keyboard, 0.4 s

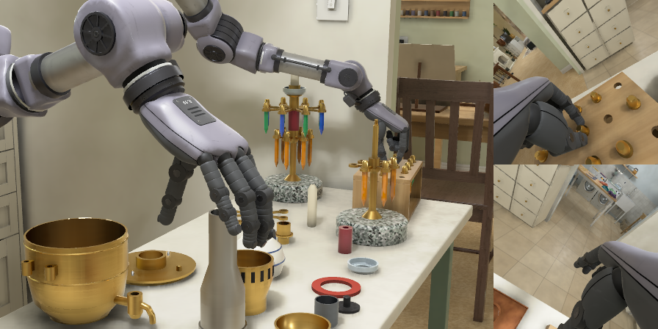R -33 235 771, 0 100 0, 88 0 -47, 96, tips 15 -12 123, 26 105 124, 5 106 125, -16 106 122, -40 102 103. L 344 386 1778, 0 100 0, -96 0 28, 1, tips 15 -35 125, 22 -59 126, 5 -44 74, -11 -40 66, -27 -38 59. Base. Camera 506, 0 22 98, 100 -1 0

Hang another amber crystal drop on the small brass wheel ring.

L> d1 r18 x1 thumb 2 -16 -4 index -1 11 -5 middle 0 0 -3 ring 0 0 -3 little 0 0 -3
